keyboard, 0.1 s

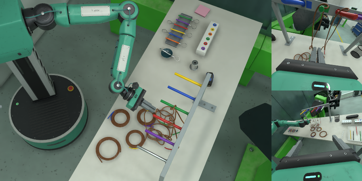R -569 1162 460, 90 44 8, 0 20 -98, 110. L 61 1412 619, 83 37 -41, -44 -1 -90, 4. Camera 2454, -1 89 46, 100 1 0

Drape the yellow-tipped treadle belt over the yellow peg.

L> d8 r16 w17 k1 l2 x4
